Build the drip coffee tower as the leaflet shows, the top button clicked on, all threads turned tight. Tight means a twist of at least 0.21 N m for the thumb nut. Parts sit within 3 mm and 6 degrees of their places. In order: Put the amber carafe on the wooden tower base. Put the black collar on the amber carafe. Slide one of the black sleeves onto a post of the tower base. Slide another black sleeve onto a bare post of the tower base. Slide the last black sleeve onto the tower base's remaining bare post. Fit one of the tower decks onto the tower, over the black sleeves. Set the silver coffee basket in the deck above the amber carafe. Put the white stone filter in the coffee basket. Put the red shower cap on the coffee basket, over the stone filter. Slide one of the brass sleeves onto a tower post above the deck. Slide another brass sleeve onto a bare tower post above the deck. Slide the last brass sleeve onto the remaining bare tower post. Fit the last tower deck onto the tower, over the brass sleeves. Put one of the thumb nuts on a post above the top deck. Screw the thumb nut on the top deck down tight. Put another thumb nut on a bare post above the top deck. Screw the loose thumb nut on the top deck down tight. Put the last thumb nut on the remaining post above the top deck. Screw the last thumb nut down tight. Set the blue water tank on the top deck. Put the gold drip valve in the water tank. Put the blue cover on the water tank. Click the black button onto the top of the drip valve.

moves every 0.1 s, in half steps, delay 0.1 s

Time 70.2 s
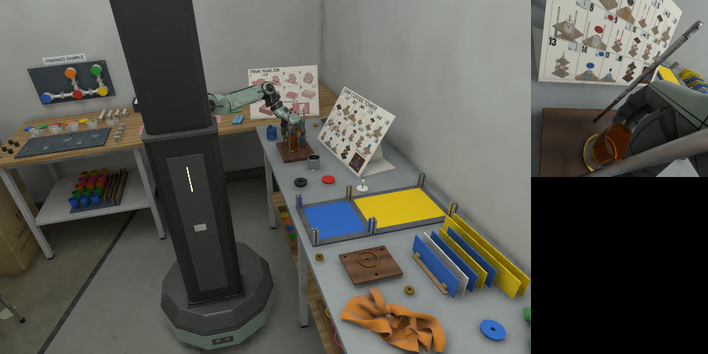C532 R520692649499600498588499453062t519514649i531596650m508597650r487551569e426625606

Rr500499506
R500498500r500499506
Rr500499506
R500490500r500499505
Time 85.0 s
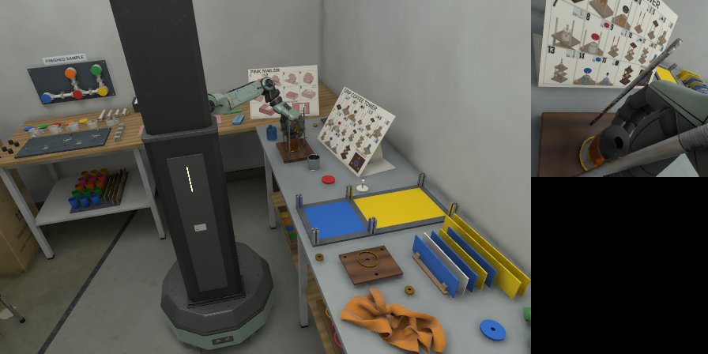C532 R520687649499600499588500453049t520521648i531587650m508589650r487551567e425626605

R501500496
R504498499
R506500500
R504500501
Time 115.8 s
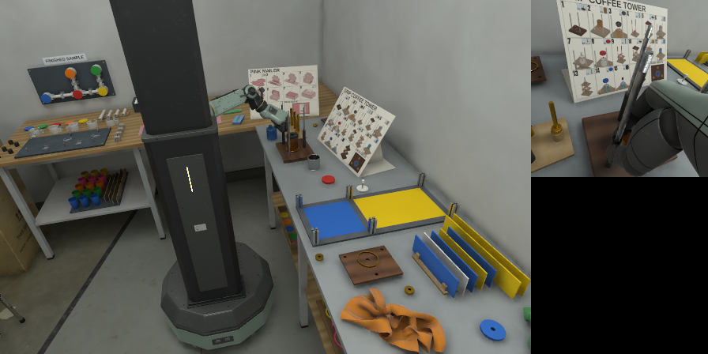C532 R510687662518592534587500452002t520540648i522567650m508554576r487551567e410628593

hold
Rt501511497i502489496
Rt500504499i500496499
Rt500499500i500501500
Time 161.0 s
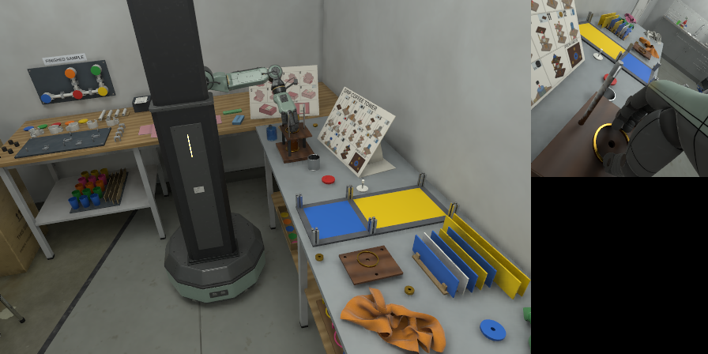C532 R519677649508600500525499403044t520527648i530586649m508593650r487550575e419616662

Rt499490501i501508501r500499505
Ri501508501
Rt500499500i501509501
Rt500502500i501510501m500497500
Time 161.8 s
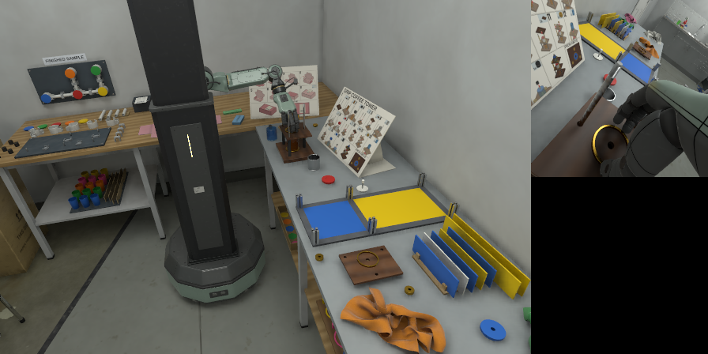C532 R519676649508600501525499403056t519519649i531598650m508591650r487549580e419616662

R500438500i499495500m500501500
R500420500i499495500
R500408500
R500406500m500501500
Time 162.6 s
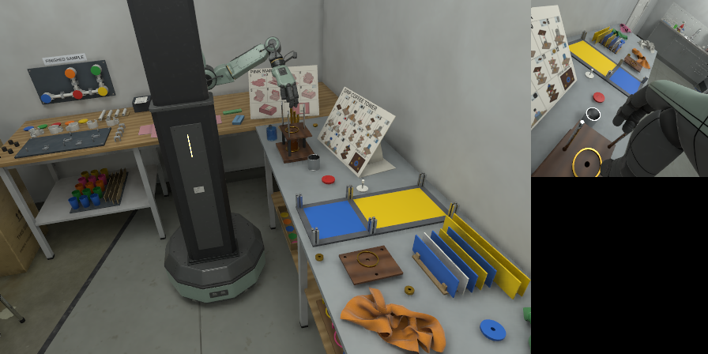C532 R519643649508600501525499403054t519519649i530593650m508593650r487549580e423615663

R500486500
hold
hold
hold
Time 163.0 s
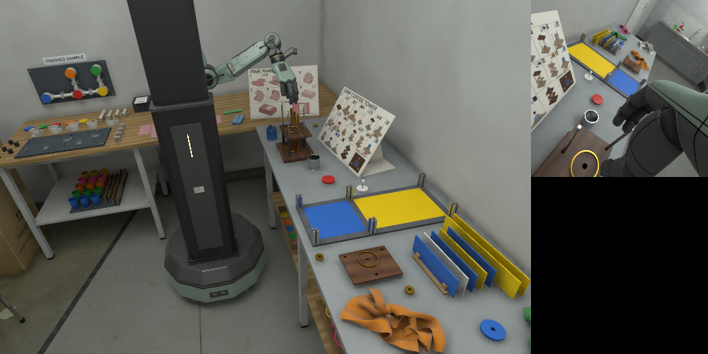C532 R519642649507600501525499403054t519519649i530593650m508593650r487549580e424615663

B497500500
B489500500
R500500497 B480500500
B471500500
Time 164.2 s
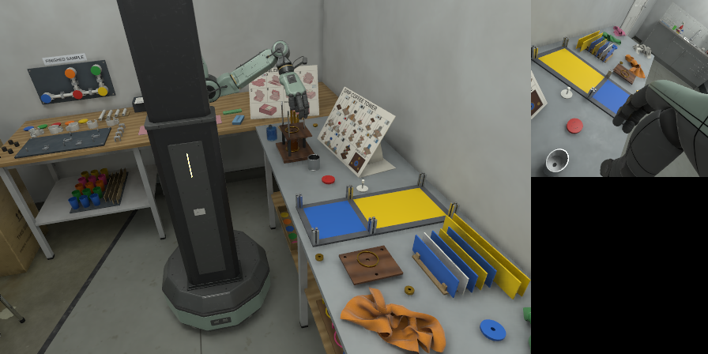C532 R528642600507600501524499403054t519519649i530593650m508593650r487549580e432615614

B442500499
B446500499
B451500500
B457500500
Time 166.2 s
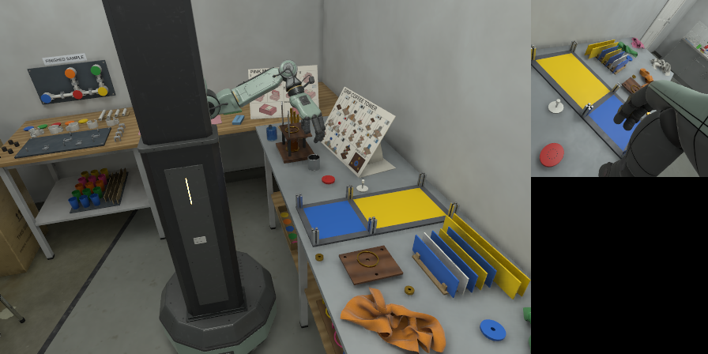C532 R537655576504600501549499413065t519514649i530598650m508599650r487549580e434616578

R509558562500464500500
R510558564500464500500
R510560564501464501500
R510560564501464501500
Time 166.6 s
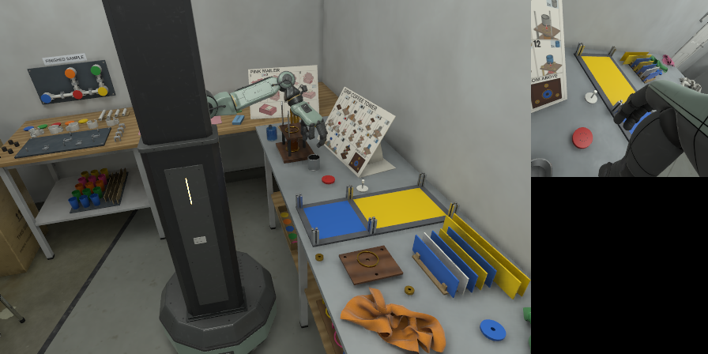C532 R539668590502600501571500430066t519514649i530598650m508599650r487549580e432616579

R509560562499464501500
R511558562499464501500
R510556561500464500500
R509552554500468500500
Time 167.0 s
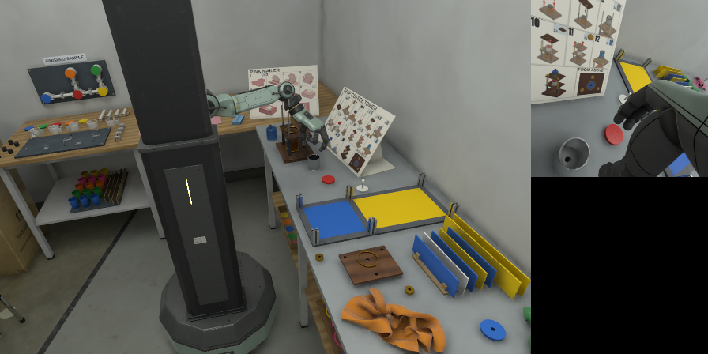C532 R541681604500600500588500452066t519514649i530598650m508599650r487549580e433616581

R506550542500476500500
R504546524501486499500
R503540508
R501528501
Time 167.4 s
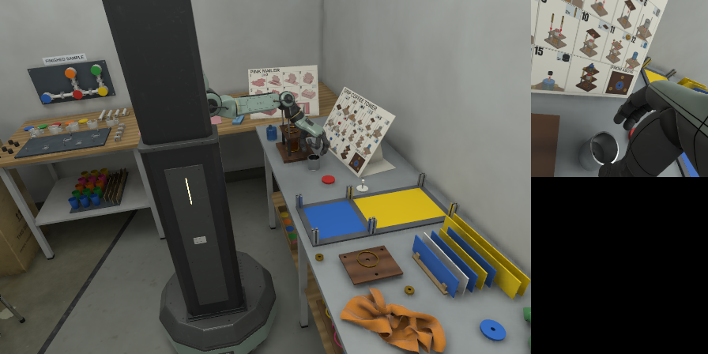C532 R542692610500600500593500462066t519514649i530598650m508599650r487549580e435615583

R500518500
R500510500500500500500
hold
hold
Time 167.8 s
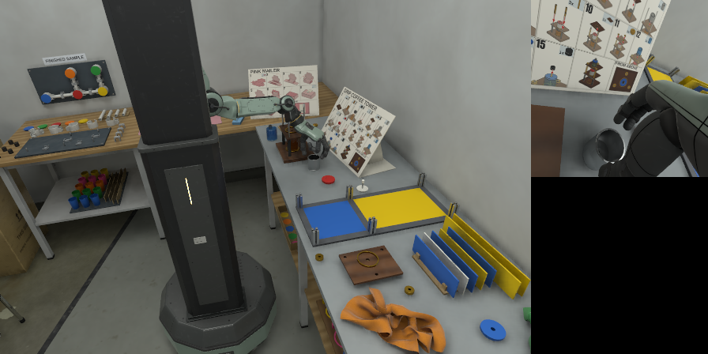C532 R542694610500600500593500462066t519514649i530598650m508599650r487549580e436615583

hold
R499510499
R501520499
R501524499
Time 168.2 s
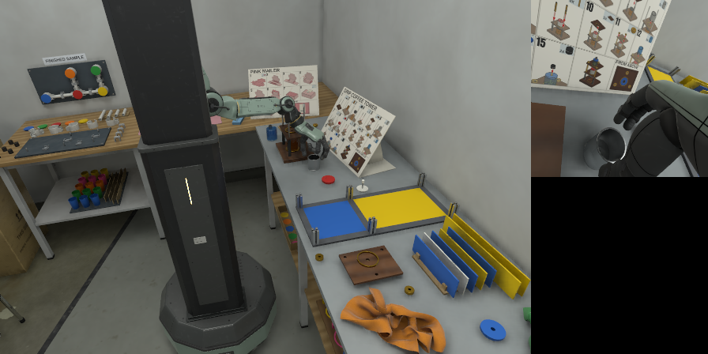C532 R542697610500600500593500462066t519514649i530598650m508599650r487549580e437615583

R500524500t500503500i500499500m500498500
R500518500t500506500i500496500m500495500
R501512501m500495500
Rt500505500i500495500m500495500
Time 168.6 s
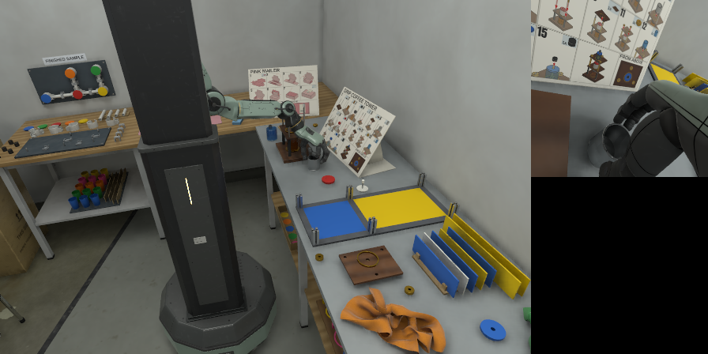C532 R542701610500600500593500462058t519518649i530595650m508595650r487549580e438614584

R500502500t500504500i500494500m500495500
Ri500494500m500495500
Rt500499500i500498500m500495500
Rt500501499i500498499m500499499
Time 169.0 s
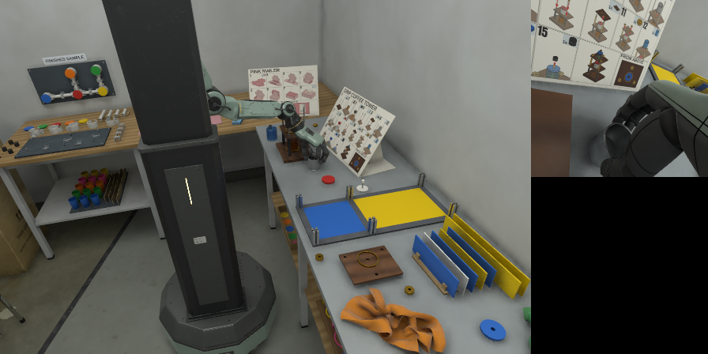C532 R542701610500600500593500462051t519520649i531590651m508590650r487549580e439614584

Rt501507499i500496499m500498499r500500499
Rt501513498i500494499m500497499r500500496
Rt501515498i500493499m500495499
Rt501513498r500500496
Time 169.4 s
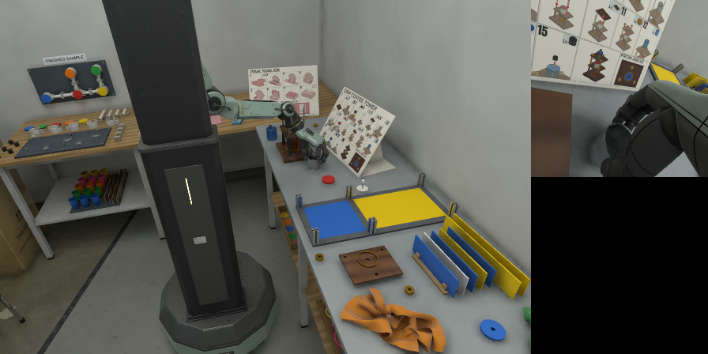C532 R542701610500600500593500462049t520521649i531590650m508590650r487549577e439614584

Rt501513498i499492499m500494499r500500497
R500496500r500500497
R500484500r500500497
R500466500r500501497
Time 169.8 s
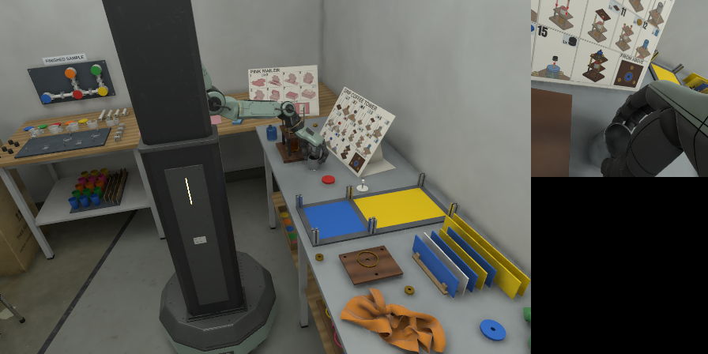C532 R542700609500600500593500462049t520522649i531590650m508589650r487549573e438614584

R499442501
R497422503r500501497
R493410513
R489404523500502500500
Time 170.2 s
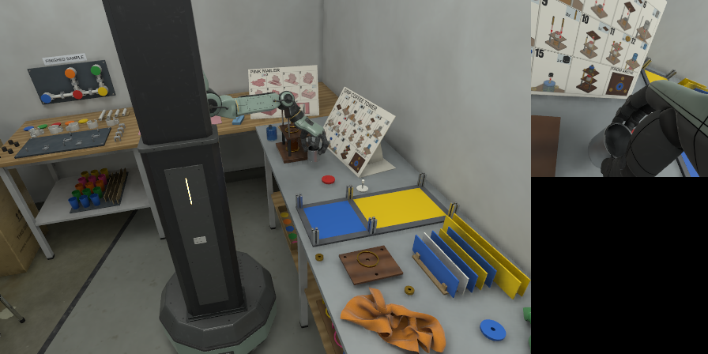C532 R541684611500600500593500462049t520522649i531590650m508589650r487550569e434615582

R484402527500504500500r500501498
R484402530
R483402531500504503500
R482404535500504503500
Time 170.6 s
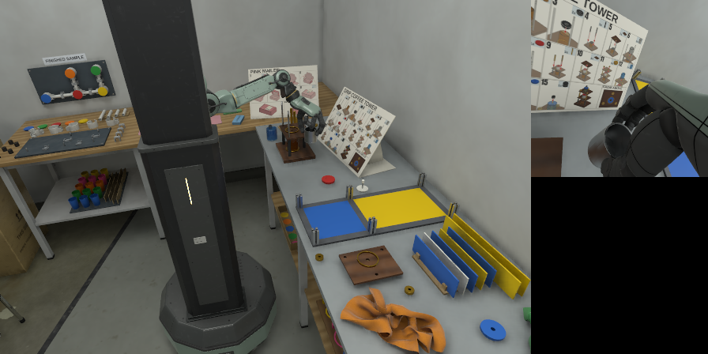C532 R538663617501600500592500460049t520522649i531590650m508589650r487551567e433616584

R479406538499504501500
R476406541499504501500
R475410545500506500500
R472416551501506501500
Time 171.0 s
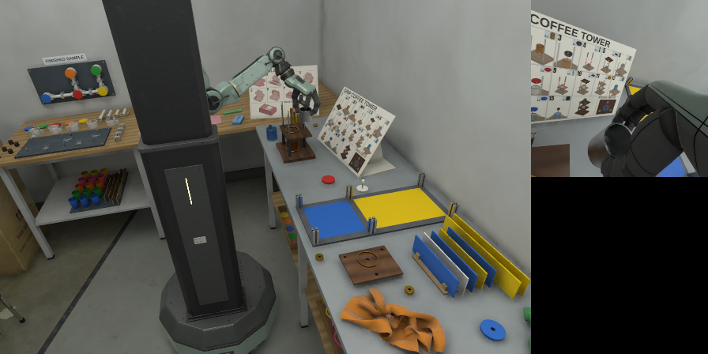C532 R532643626501600500590499456049t520522649i531590650m508589650r487551567e436614589

R468428561500506503500
R463448568499508501500
R459480572499508501500
R461510571499508501500
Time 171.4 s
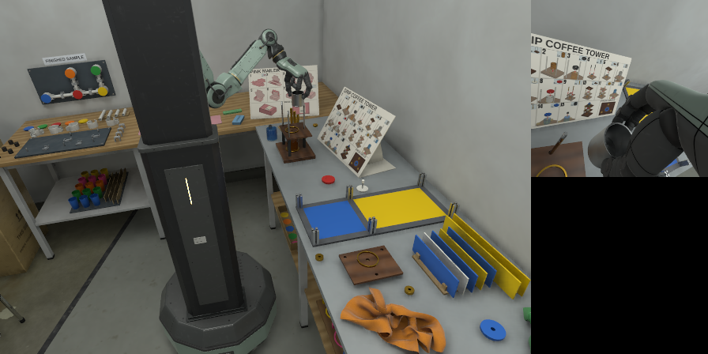C532 R525632640500600500587500452049t520522649i531590650m508589650r487551567e438611598

R468538555
R479556538501504501500
R489572517
R497580506
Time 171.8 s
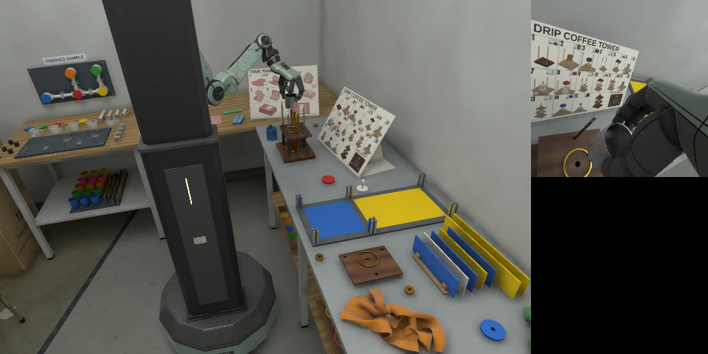C532 R519643649500600500586500448049t520522649i531590650m508589650r487551567e436611600

R501582499
R500578497
R499562499
R500544500
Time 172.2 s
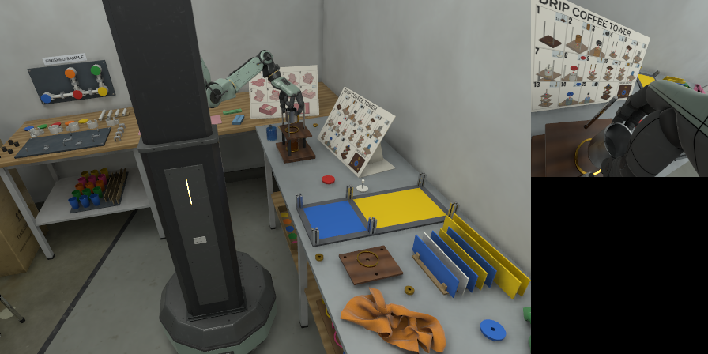C532 R519660649499600500586500449049t520522649i531590650m508589650r487551567e434613597

R500528500
R499518499
R499508499
hold
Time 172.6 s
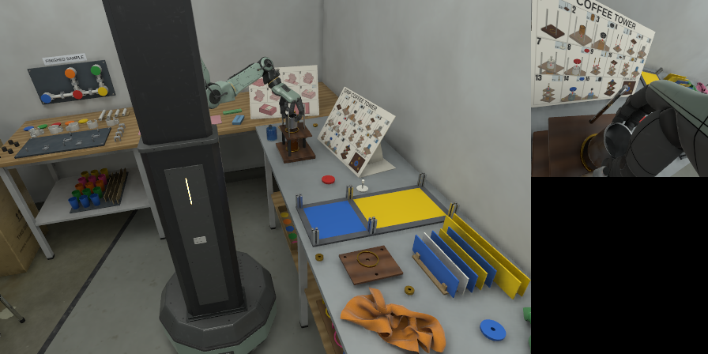C532 R519665649500600500586500449049t520522649i531590650m508589650r487551567e433613597

R500500500
hold
hold
R501506499
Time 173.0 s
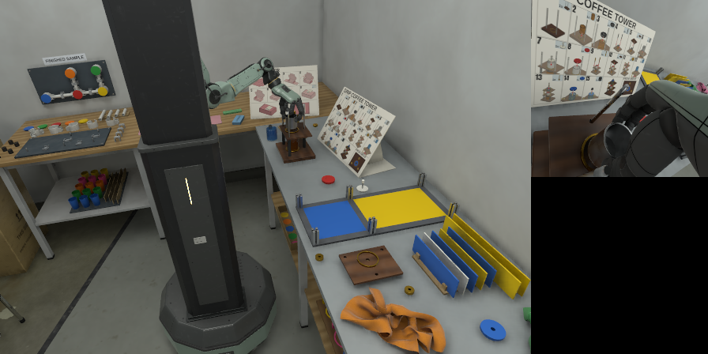C532 R519665649500600500586500449049t520522649i531590650m508589650r487551567e433613597

R501514499501502501500
R500514500
R501510501
R500508500
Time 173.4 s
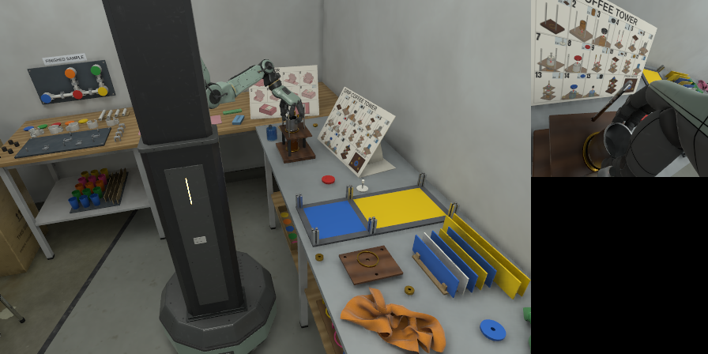C532 R520668649499600501585501448049t520522649i531590650m508589650r487551567e434613597

R500508500
R499508499
R499506499
R499504499
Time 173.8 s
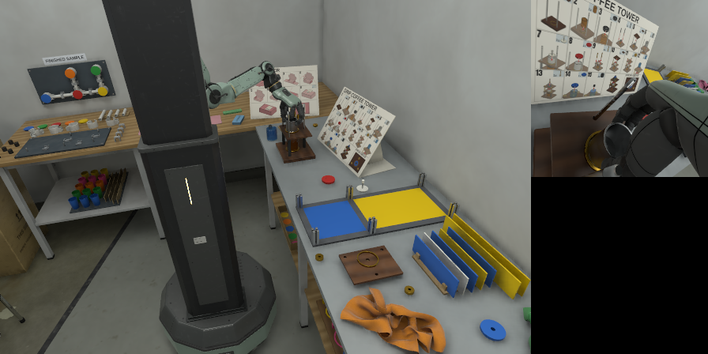C532 R520670649499600501585501448049t520522649i531590650m508589650r487551567e434613597

hold
hold
Rt501507499i499496499m500497499
Rt500499500i500499500m500499500
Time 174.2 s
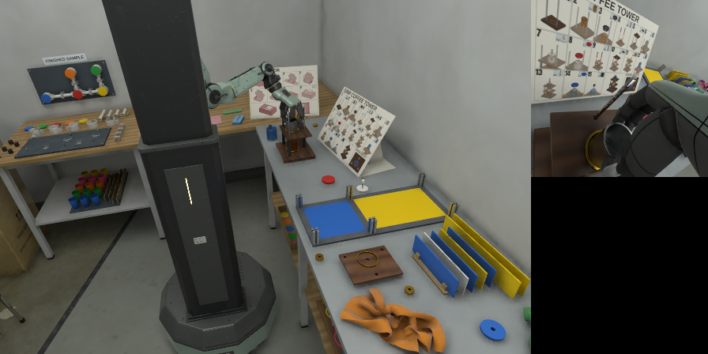C532 R520670649499600501585501448049t520521649i531590650m508589650r487551567e434613597

Ri500501500m500501500
hold
Rt500501500i500502500m500502500
Rt500499500m500502500
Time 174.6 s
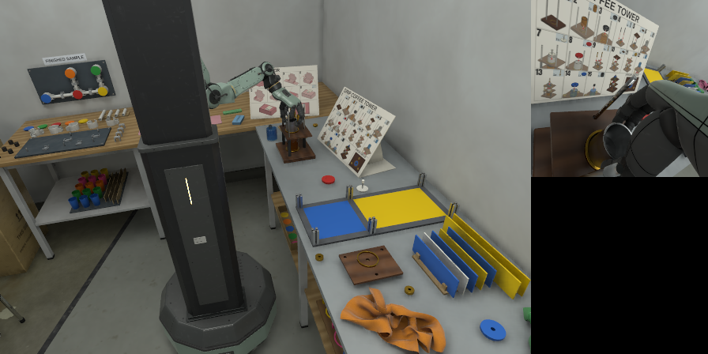C532 R520670649499600501585501448053t520519649i531591650m508591650r487551567e434613597

Rt500495500i500505500m500505500r500500501
Rm500505500r500498506
Rt500498500r500497507
Rr500498508
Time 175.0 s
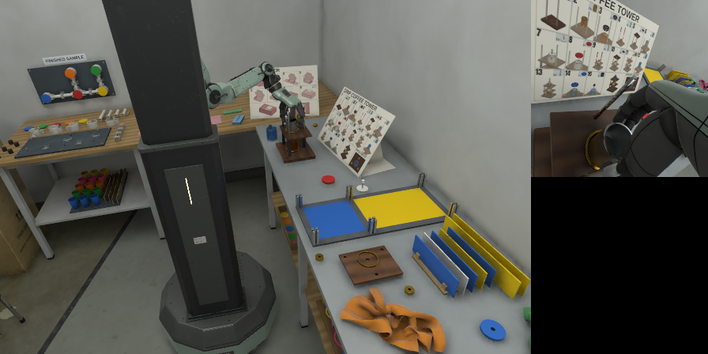C532 R520670648499600501585501448062t519515649i531596650m508596650r487549572e434613597

Rr500500506
Rr500500505
R500490500
R500474500
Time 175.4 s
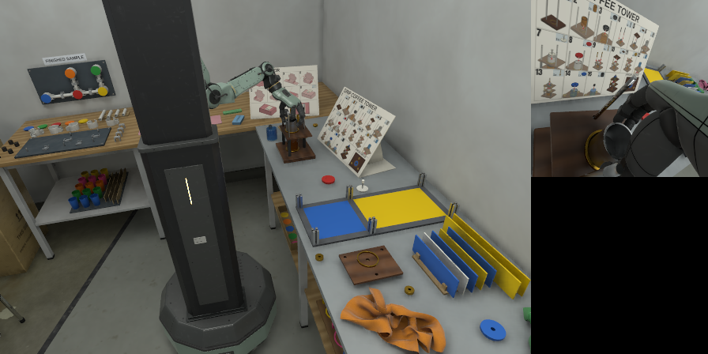C532 R520669649499600501585501448061t520516649i531596650m508596650r487548579e434613597

R500456500
R500442500
R500430500
R500424500
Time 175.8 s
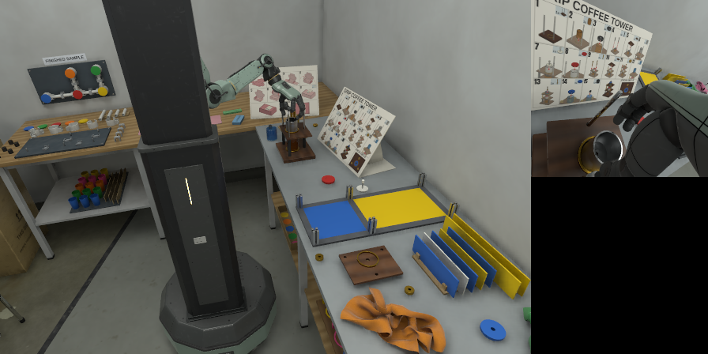C532 R520657648499600501585501448061t520516649i531596650m508596650r487548579e434613597

R500432500
R501450501
R501472501
R500490500
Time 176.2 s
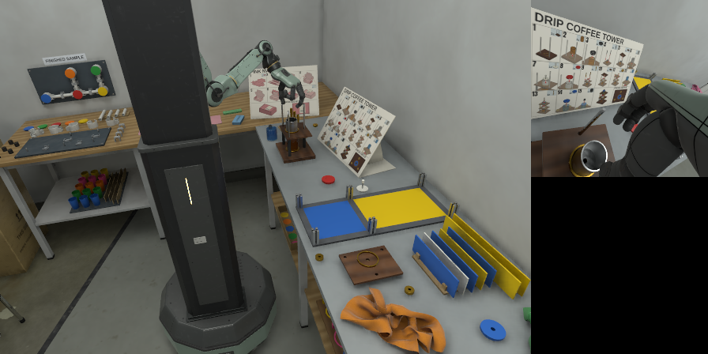C532 R520646649499600501585501448061t520516649i531596650m508596650r487548579e436612599

hold
hold
Rt500499500i499502500m500499500
Rt500493501i497509501m499487494
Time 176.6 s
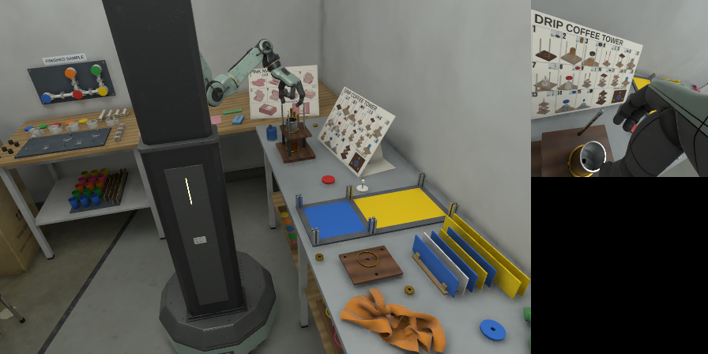C532 R520645649499600501585501448061t520516649i531596650m508596650r487548579e436612599

Rt500483501i494519501m498469477
Rt500476500i493524499m499461455
Rt500479498i492519497m500473451
Rt500487498m501488466
